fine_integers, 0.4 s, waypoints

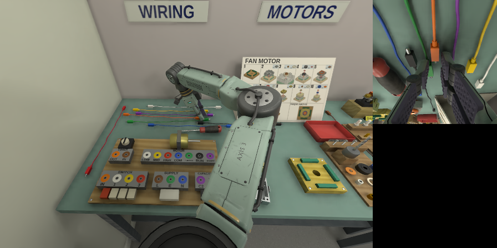R 810 -61 26, -2 -47 -88, 100 -9 2, 18. Base. Camera 237 1 505, 73 2 -69, 2 -100 0
80974,-6126,2584,20368,18587,-4849,1847,0,0,0

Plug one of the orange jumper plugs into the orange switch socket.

81038,-4487,1676,20372,18868,-4819,1863,-3,0,-6
